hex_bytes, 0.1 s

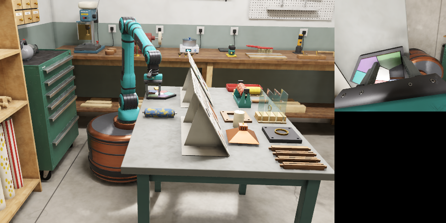R -78 569 1810, 0 100 0, -100 0 0, 65. Base. Camera 600, 1 36 93, 100 -2 0

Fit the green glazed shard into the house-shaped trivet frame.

80080080080080080052B800800800
